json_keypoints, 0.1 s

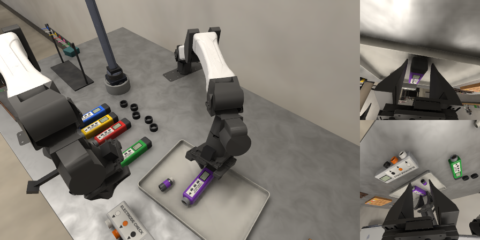R 474 -230 118, 6 39 -92, -98 19 2, 42. L 542 49 20, 13 -40 -91, 96 28 1, 56. Camera 790 -237 620, -57 40 -72, 58 82 0
{"right": {"points": [466.8, -277.0, 228.3, 504.6, -236.1, 117.6, 444.0, -224.1, 118.6]}, "left": {"points": [526.6, 96.6, 128.7, 578.4, 59.5, 20.1, 505.3, 37.8, 19.4]}}

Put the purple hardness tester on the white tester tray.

{"right": {"points": [466.6, -277.1, 228.3, 504.5, -236.1, 117.7, 443.9, -224.2, 118.5]}, "left": {"points": [526.1, 96.8, 131.1, 577.6, 59.7, 22.4, 504.5, 38.1, 21.8]}}
